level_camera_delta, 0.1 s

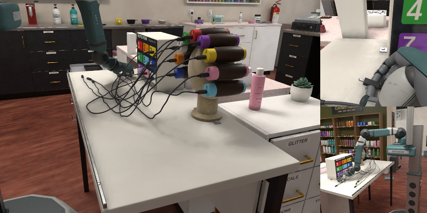R -183 374 1408, -9 74 67, 99 -4 17, 1, tips 20 33 105, 19 54 106, 6 43 70. Camera 370, 1 36 93, 100 -2 0

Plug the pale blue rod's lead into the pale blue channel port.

R501499500500500500499t501524486i504480487m500500497
